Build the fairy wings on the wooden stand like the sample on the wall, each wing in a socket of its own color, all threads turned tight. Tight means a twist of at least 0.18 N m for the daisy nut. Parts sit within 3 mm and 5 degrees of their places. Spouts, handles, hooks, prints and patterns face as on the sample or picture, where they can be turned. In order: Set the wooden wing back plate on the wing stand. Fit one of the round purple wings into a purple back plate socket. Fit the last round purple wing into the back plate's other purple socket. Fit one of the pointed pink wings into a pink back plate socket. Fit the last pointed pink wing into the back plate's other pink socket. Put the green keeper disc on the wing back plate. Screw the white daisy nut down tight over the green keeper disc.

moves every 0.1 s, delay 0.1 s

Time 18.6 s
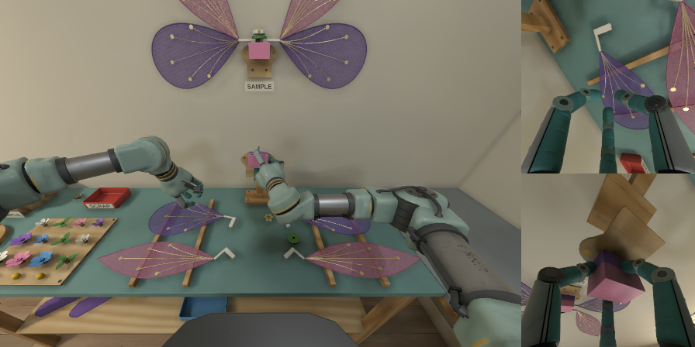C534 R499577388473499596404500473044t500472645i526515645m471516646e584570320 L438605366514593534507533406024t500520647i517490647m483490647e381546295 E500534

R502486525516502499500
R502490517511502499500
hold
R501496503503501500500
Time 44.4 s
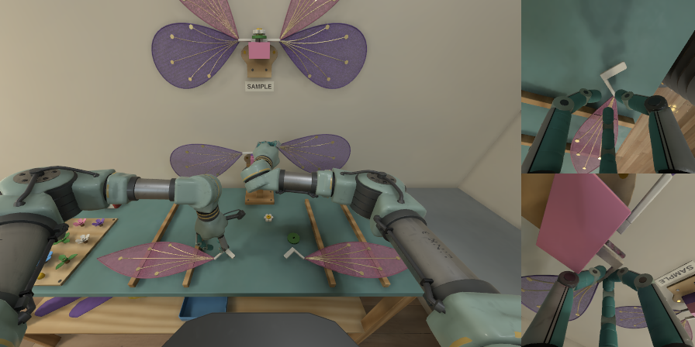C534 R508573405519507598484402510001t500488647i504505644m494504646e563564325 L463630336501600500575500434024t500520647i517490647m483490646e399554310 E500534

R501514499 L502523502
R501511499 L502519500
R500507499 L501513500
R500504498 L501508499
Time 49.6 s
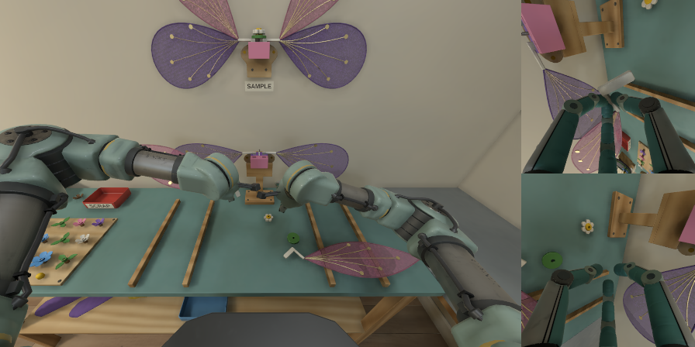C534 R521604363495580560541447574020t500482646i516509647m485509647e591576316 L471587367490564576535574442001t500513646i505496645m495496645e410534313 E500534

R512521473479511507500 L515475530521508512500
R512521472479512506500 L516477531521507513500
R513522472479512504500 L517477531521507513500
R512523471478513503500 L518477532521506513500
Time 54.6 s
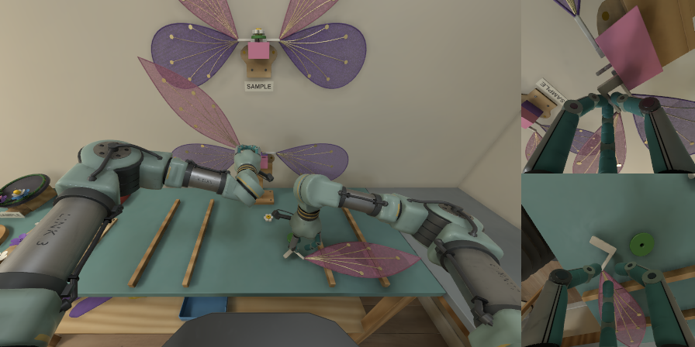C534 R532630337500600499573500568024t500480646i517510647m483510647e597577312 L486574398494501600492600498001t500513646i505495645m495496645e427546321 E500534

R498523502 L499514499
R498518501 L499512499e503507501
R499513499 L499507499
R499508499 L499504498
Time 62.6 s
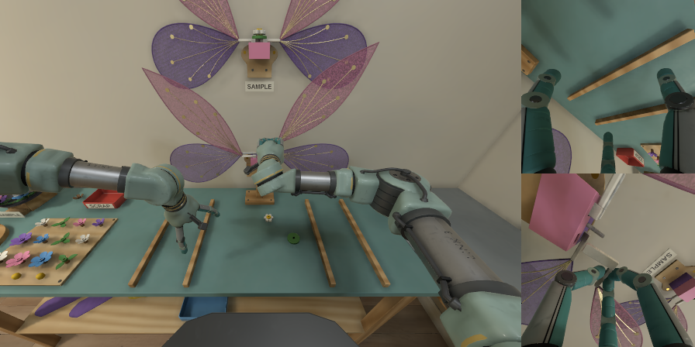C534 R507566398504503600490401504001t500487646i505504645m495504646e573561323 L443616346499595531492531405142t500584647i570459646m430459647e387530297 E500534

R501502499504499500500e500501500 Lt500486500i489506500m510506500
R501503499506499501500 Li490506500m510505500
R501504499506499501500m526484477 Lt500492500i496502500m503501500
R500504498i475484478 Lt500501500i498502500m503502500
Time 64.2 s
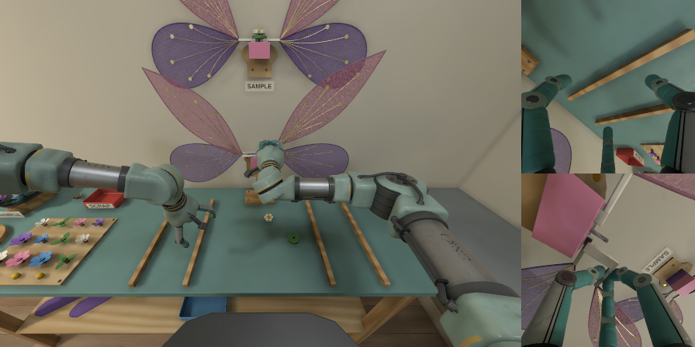C534 R507568398503496600492400496001t500487646i504504644m494503645e574564323 L443616346499595531492531405112t500564646i555469647m444468647e387530297 E500534

R502501498 Li496502500m509505500
R501503498 Lt500496500i496502500m504502500
R501504498 Lt500506501i495503500m503502500
R501506498 Lt500496500i483510498m514508498
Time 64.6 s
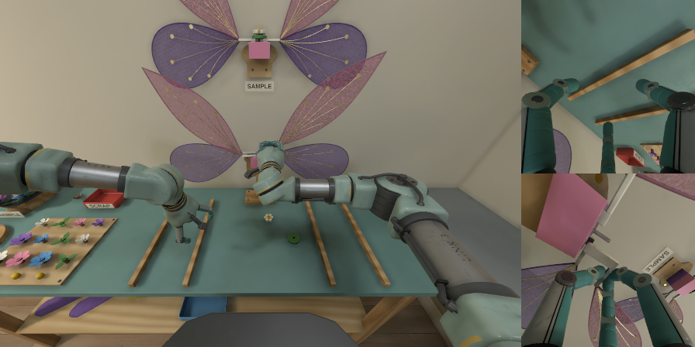C534 R507569398503496600492400496001t500487646i504504644m494503645e574564323 L443616346499595531492531405091t500553646i548473647m454473647e387530297 E500534

R501506499 Lt500499500i499500500m501501500
R501504499 Lt500500499i502499500m499500500
Lt500499500i507496501m494497501
Lt500499500i504498500m497498500
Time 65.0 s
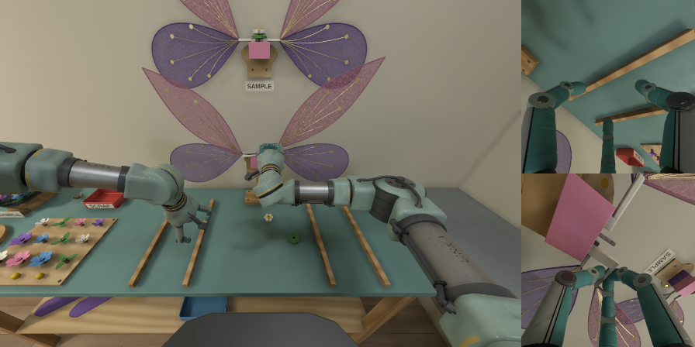C534 R507571398503496600492400497001t500487646i504504644m494503645e574566323 L443616346499595531492531405083t500553647i541476646m458476647e387530297 E500534

hold
hold
R501500498 Lt500492500i492504498m507504498
R501502498 Lt500488495i489506495m510506495
R501507499e499501500 Lt500488493i489506493m510506493
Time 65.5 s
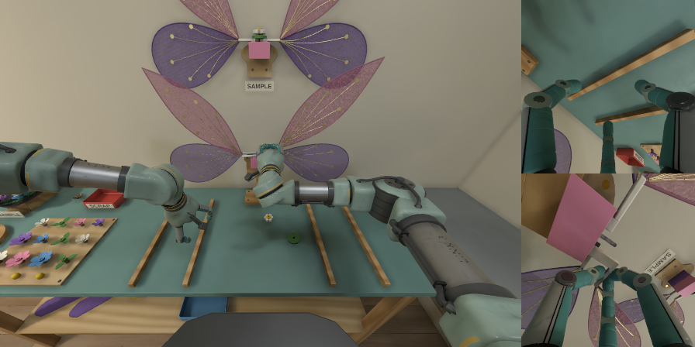C534 R507571398503496600492400497001t500487646i504504644m494503645e574566323 L443616346499595531492531405084t500550647i543475646m457475646e387530297 E500534

R501510499 Lt500494498i492505496m504503501
R501514499 Lt500490498i486508492m512507497
R501516498 Lt500498497i499501498m502501497
R501515498 Lt500494497i495503498m508504495
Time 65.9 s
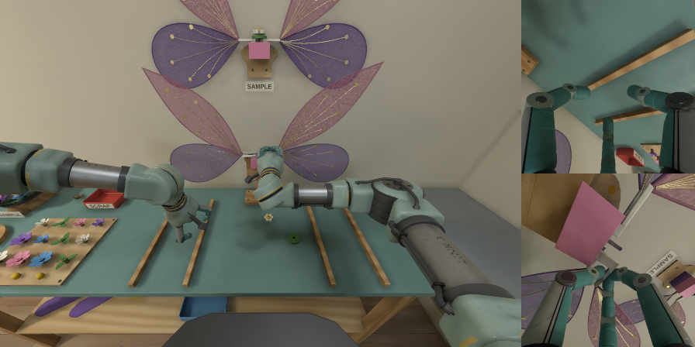C534 R507575398503496600492400496001t500487646i504505644m494504646e573568323 L443616346499595531492531405051t500535642i527484638m470483642e387530297 E500534

R501515499m527484477 Lt500504499i506497502m496498498
R500515499 Lt500499500i499501499m501500499
Rm527482476 Lt500494498i493504496m507504497
R501505498 Lt500501499i503498501m498498500
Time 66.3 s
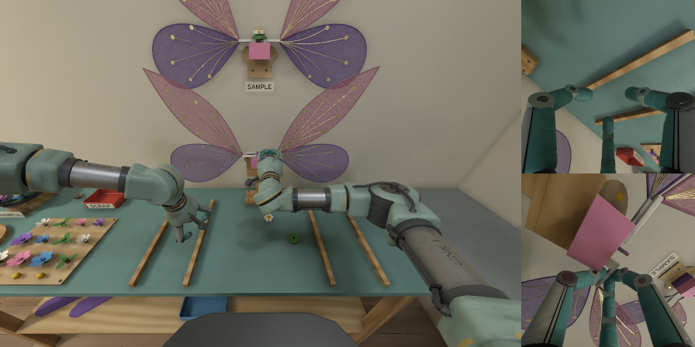C534 R507578399503496600492400496002t500489645i504506645m494505646e573570323 L443616346499595531492531405053t500536640i529484638m470483639e387530297 E500534

hold
Li507496502
hold
hold
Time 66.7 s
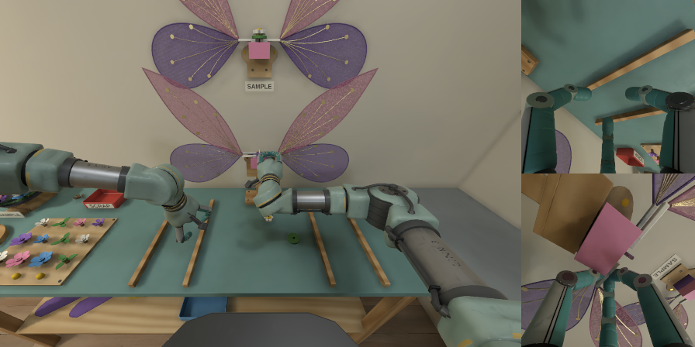C534 R507580398503496600492400496002t500488645i504506645m494505646e573571322 L443616346499595531492531405055t500536639i531482639m470482639e387530297 E500534

Rt500511494i486490490m515491490 Lm499500500
R501498498t500499500i499500500m501500500
Rt500499500i501501500m499501500
Rt500498500i502501500m498501500
Rt500497499i503501499m498501499
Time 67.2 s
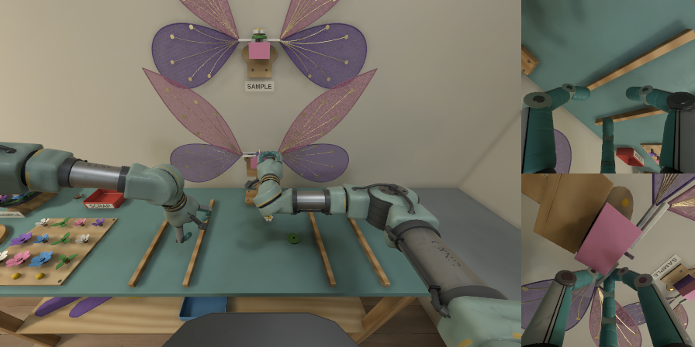C534 R507580398503496600492400497006t500486646i506507646m492506647e573571323 L443616346499595531492531405057t500537639i532482638m468481639e387530297 E500534

Rt500494500i508503500m493503500
R501497498t500493501i511503501m493503500
Rt500497501m493503500
Ri505501501m496501500
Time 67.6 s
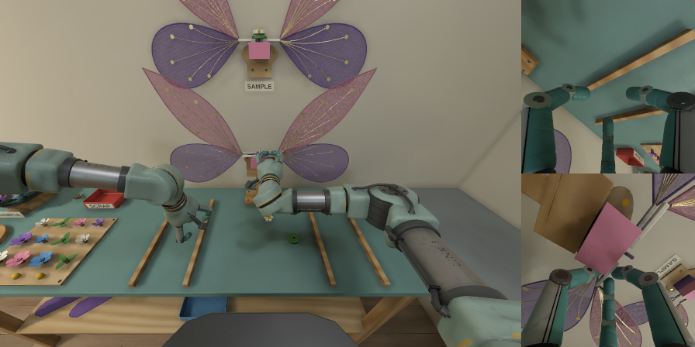C534 R507580398503496600492400497017t500481646i512509645m487509646e573571322 L443616346499595531492531405057t500537639i532482638m468481639e387530297 E500534

hold
Rt500501500
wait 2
R501499494
R501499488e504500499
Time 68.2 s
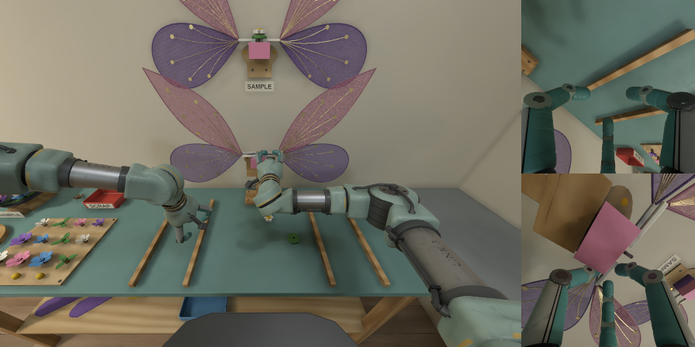C534 R507579398503496600492400496023t500481646i517510646m484509646e573571322 L443616346499595531492531405057t500537639i532482638m468481639e387530297 E500534

R503500478498499501500e507502498
R507500469495497501500
R514502463491496502500
R522503460487494503500e538497489
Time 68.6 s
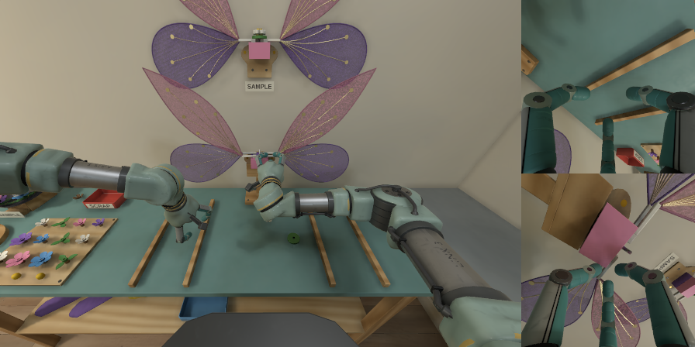C534 R508580393502498600492400498023t500481646i517510646m484509646e575571322 L443616346499595531492531405057t500537639i532482638m468481639e387530297 E500534

R532504462483493504500
R539505464480492504500
R544506466479492505500e559479475
R546507467478493505500e560475471
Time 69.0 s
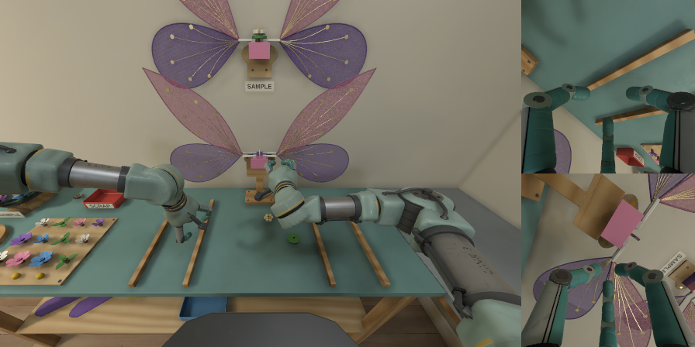C534 R516582382494515599495401514023t500481646i517510646m484509646e589570318 L443616346499595531492531405057t500537639i532482638m468481639e387530297 E500534

R547507467477494505500
R547507467477496505500
R547507467477498505500
R548507466476499504500
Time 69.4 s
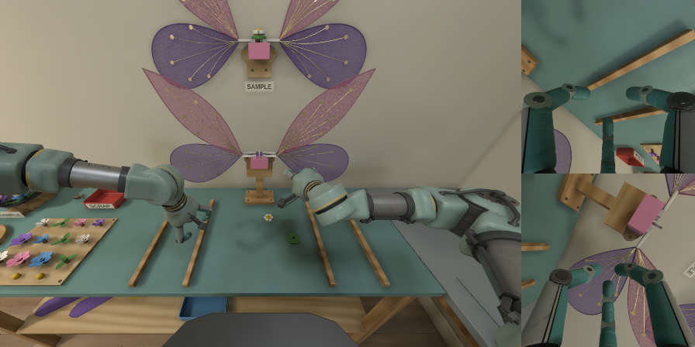C534 R530585372486538592498407538023t500481646i517510646m484509646e608562308 L442616346499595531492531405057t500537639i532482638m468481639e387530297 E500534

R548507467476500503500
R548508466476501502500
R548508467476503501500
R547508467476504499500
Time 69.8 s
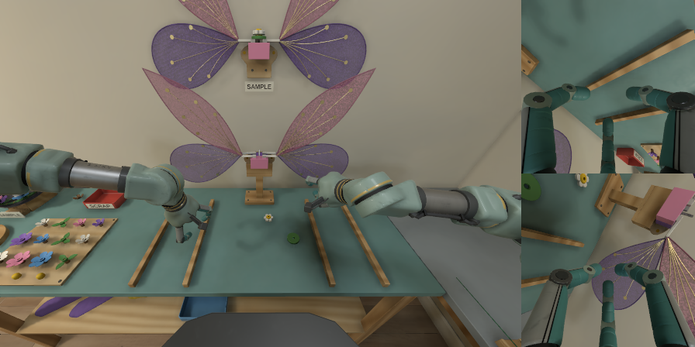C534 R546589361484559579501420560023t500481646i517510646m484509646e622556296 L442616346499595531492531405057t500537639i532482638m468481639e387530297 E500534

R542507470478504499500
R537506474481503498500
R527504480486503498500
R519502486490502499500
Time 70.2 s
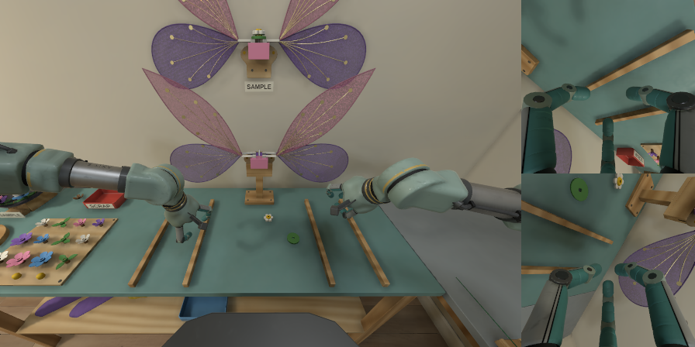C534 R560592352488577563502437577023t500481646i517510646m484509646e631551285 L442616346499595531492531405057t500537639i532482638m468481639e387530297 E500534

R510501491494501499500
R505500495
hold
hold
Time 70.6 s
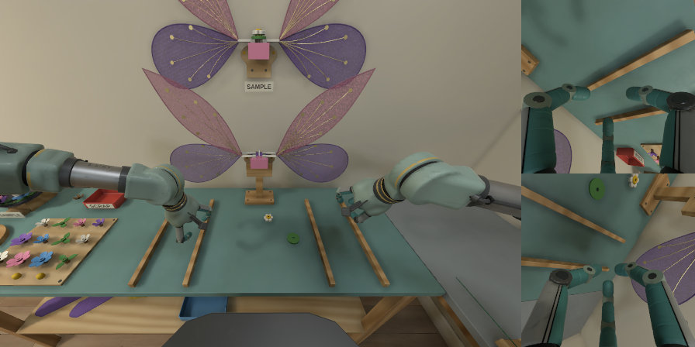C534 R565593348490582556503444583023t500481646i517510646m484509646e633550282 L442616346499595531492531405057t500537639i532482638m468481639e387530297 E500534

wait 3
R499499500
R498499500
hold
hold
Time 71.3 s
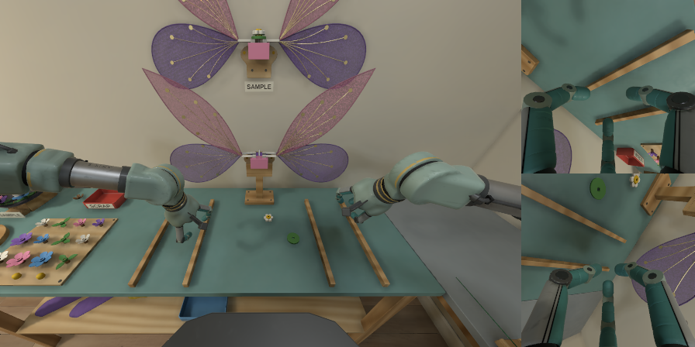C534 R565593348490582556503444583023t500481646i517510646m484509646e633550282 L442616346499595531492531405057t500537639i532482638m468481639e387530297 E500534

hold
B501499499
B508495491
B519488476
B531480462
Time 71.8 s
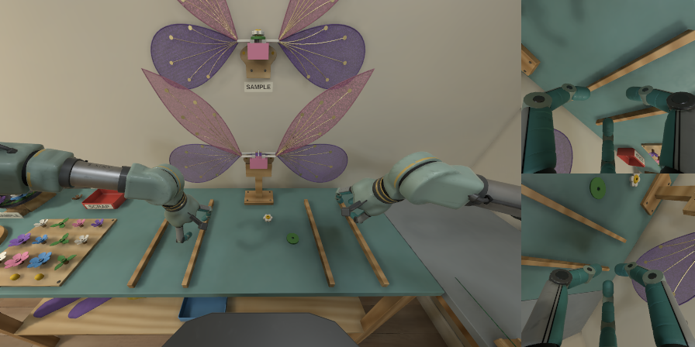C534 R565593349490582556503444583023t500481646i517510646m484509646e635550284 L443616347499595531492531405057t500537639i532482638m468482639e390531302 E500534

B537475455
B537475456
B530480464
B517489478
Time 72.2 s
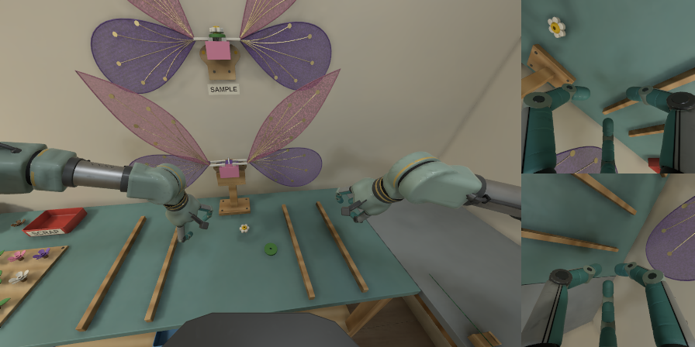C534 R565594349490583555503445583023t500481646i517510646m484509646e632550281 L443616346499595530492530405057t500537639i532482638m468482639e387530297 E500534

hold
hold
hold
hold
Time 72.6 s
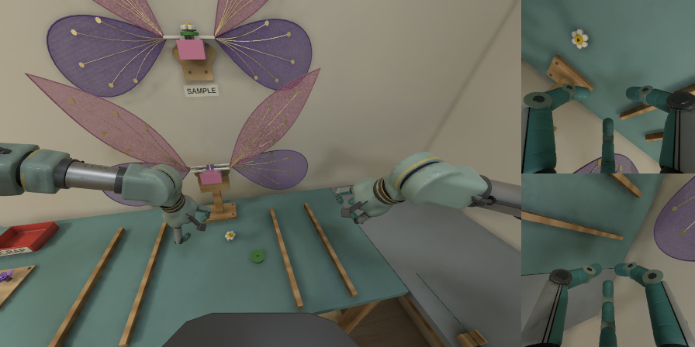C534 R564593347490582556503444583023t500481646i517510646m484509646e632550282 L442615345499595531492531405057t500537639i532482638m468482639e385530296 E500534

hold
hold
hold
hold
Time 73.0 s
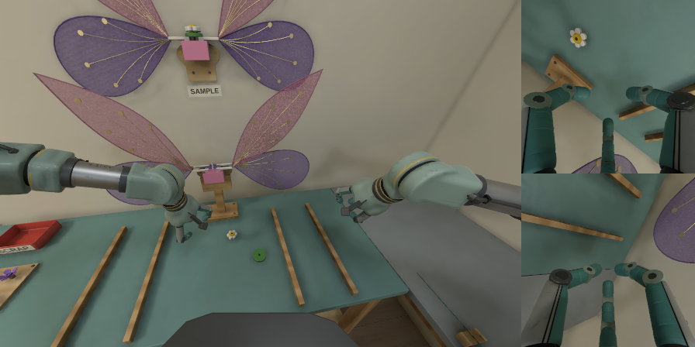C534 R565594349490582556503444583023t500481646i517510646m484509646e632550282 L442616346499595530492530405057t500537639i532482638m468482639e387530297 E500534

hold
hold
hold
hold
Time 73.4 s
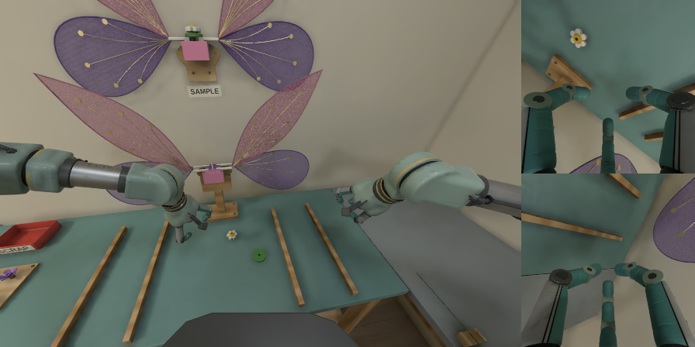C534 R565593348490582556503444583023t500481646i517510646m484509646e633550282 L442616346499595531492531405057t500537639i532482638m468482639e387530297 E500534

hold
L505500498
L512503496499500500500
L525508494497500500500
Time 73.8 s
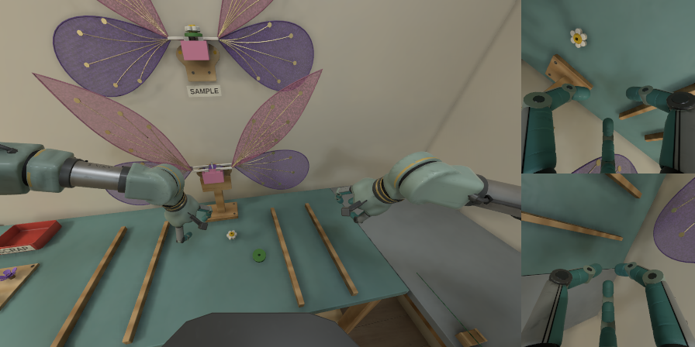C534 R565593348490582556503444583023t500481646i517510646m484509646e632550282 L443616346499595531492531405057t500537639i532482638m468482639e387530297 E500534

L539513492495500499500
L552517490493500499500
L562521489492500499500
L567522487490500499500
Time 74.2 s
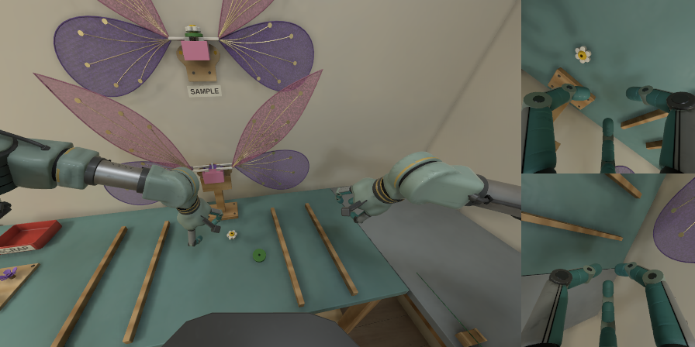C534 R565593348490582556503444583023t500481646i517510646m484509646e632550282 L455620344499597525492525404057t500537639i532482638m468482639e400531307 E500534

L569523487489500499500
L570523486488501500500
L569523487488501500500
L565522487488500500500
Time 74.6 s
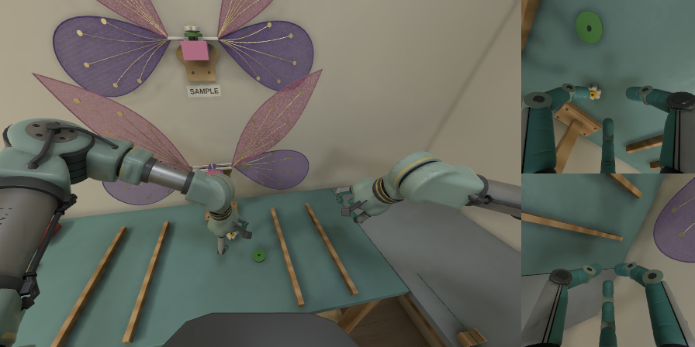C534 R565593348490582556503444583023t500481646i517510646m484509646e632550282 L477628340500599513492513401057t500537639i532482638m468482639e421535318 E500534

L557519489489500499500
L543514491492500499500
L530509493494500499500
L517505495
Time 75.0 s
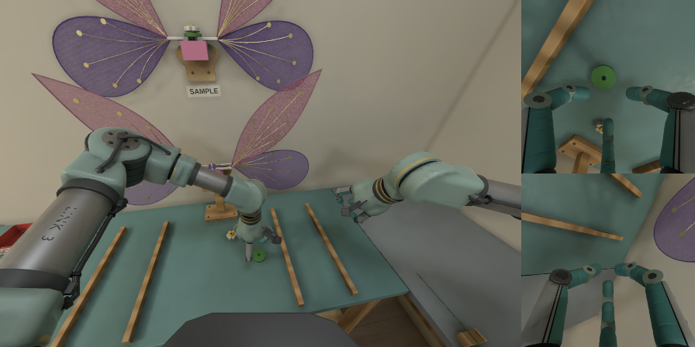C534 R565594348490582556503444583023t500481646i517510646m484509646e632550282 L493634337500600503492503400057t500537639i532482638m468482639e433540322 E500534

hold
hold
hold
hold
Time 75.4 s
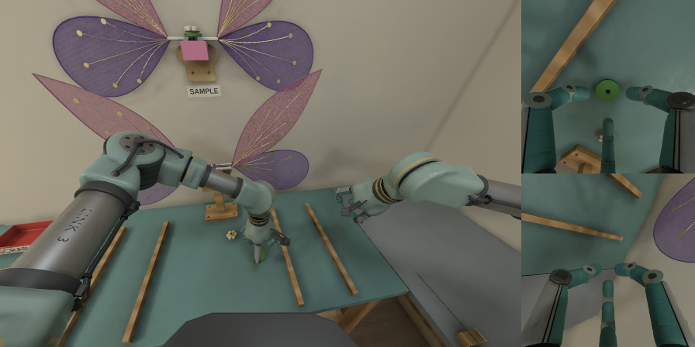C534 R565593348490582556503444583023t500481646i517510646m484509646e632550282 L498635336500600500492500400057t500537639i532482638m468482639e438542322 E500534

hold
hold
L498499500
L496499500
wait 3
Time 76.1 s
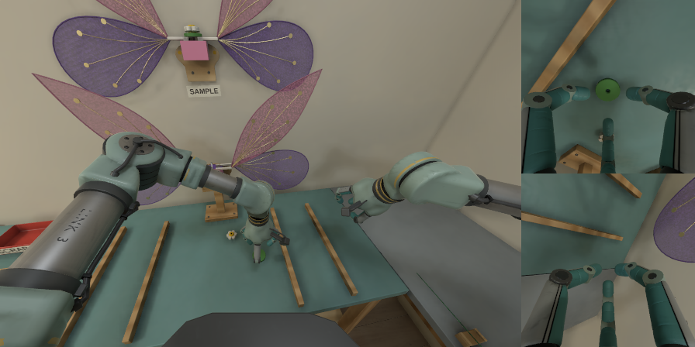C534 R565593348490582556503444583023t500481646i517510646m484509646e632550282 L497636337500600500492500400057t500537639i532482638m468482639e437542322 E500534

hold
L499501499
L499505499
L499510500
L499515500
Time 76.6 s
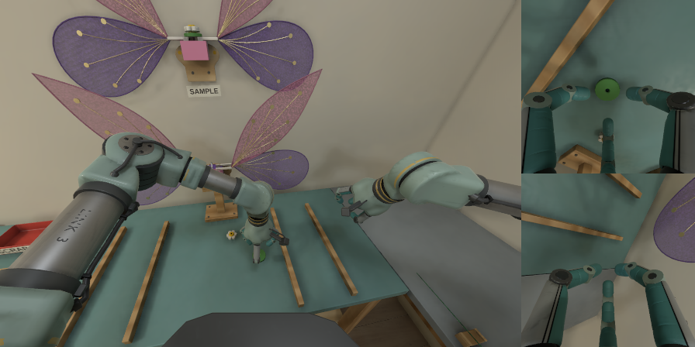C534 R565593348490582556503444583023t500481646i517510646m484509646e632550282 L497636337500600500492500400057t500537639i532482638m468482639e437542322 E500534

L499519500
L499521500
L499519499
L499515499501500500500
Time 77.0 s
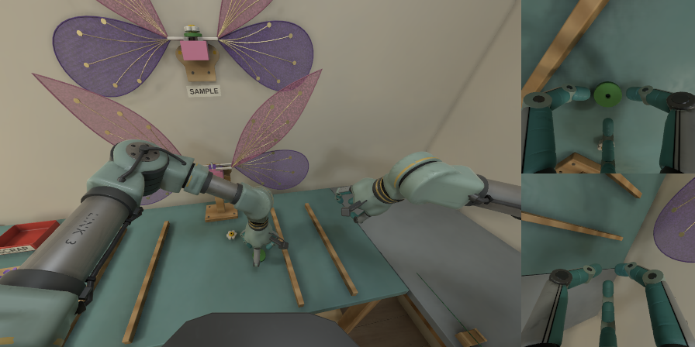C534 R565593348490582556503444583023t500481646i517510646m484509646e632550282 L497643337500600500492500400057t500537639i532482638m468482639e438548323 E500534

L499511499
L499507499
hold
hold
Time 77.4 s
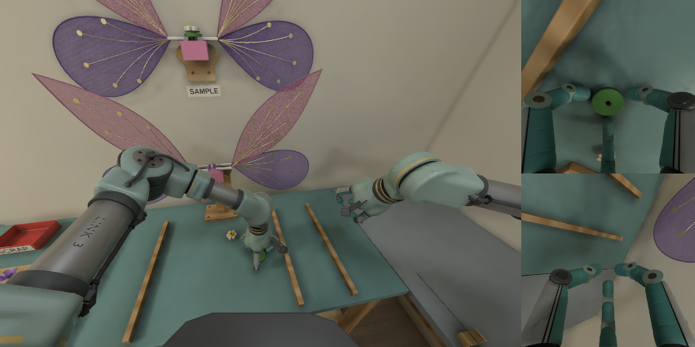C534 R565593348490582556503444583023t500481646i517510646m484509646e632550282 L497646337500600500492500400057t500536638i532482638m468481639e438550323 E500534

hold
L499502499t500496496i496502494m504502494
L499503499t500495494
L499504499i496502496m504502495
L500502499i496502499m504503499
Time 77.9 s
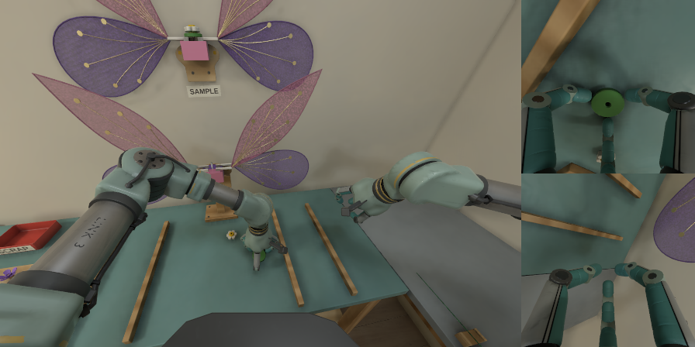C534 R565593348490582556503444583023t500481646i517510646m484509646e632550282 L497647337500600500492500400050t500533635i528484634m471483634e439551324 E500534

L500501499i496502500m504503500
Lt500499500i495503500m505503500
Lt500500502i499501499m501501499
Lt500498502i496503497m505502497
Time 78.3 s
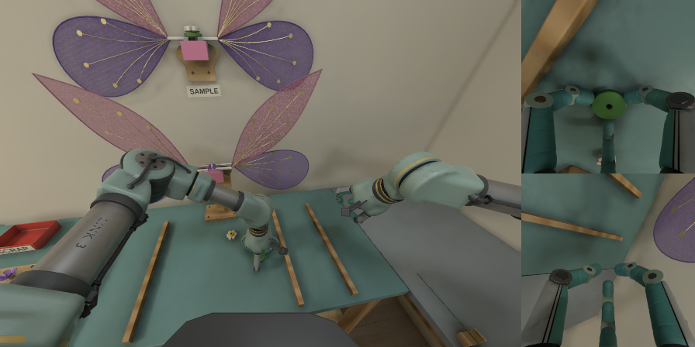C534 R565593348490582556503444583023t500481646i517510646m484509646e632550282 L497648337500600500492500400045t500532633i525485633m474486633e439551324 E500534

Lt500495500i492504495m509504495
Lt500493499i490506495m511506495
L499500499m509505495
Li491505496m508505496
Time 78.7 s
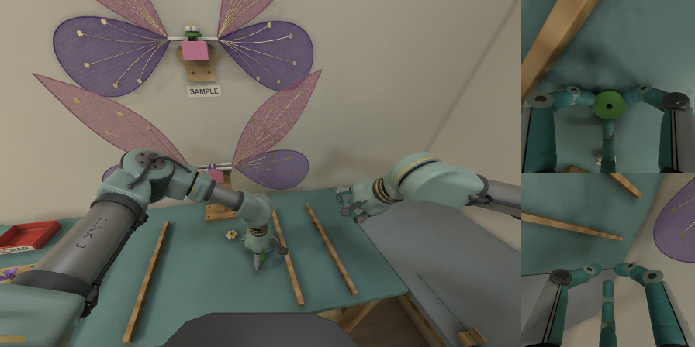C534 R565593348490582556503444583023t500481646i517510646m484509646e632550282 L497648337500600500492500400042t500531634i524486632m476486632e439551324 E500534

hold
Lt500493497
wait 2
L499498499
L498494499
